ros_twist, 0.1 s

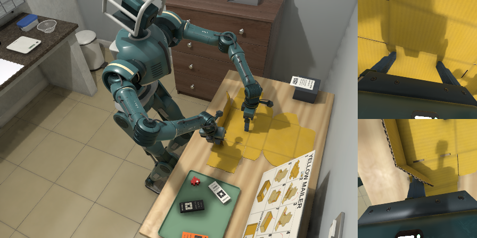R 456 -139 29, 18 25 -95, 98 3 19, 0. L 557 52 15, 2 1 -100, 3 -100 -1, 105. Base. Camera 727 -926 1153, -34 57 -75, 90 43 -8

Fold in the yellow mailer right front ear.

right_twist: {linear: {x: 0.058, y: 0.079, z: 0.001}, angular: {x: 0.25, y: 0.62, z: 0.05}}
right_gripper: {position: 0.000}
left_twist: {linear: {x: 0.000, y: 0.000, z: 0.000}, angular: {x: 0.00, y: 0.00, z: 0.00}}
left_gripper: {position: 0.105}
cmd_vel: {linear: {x: 0.000, y: 0.000}, angular: {z: 0.00}}
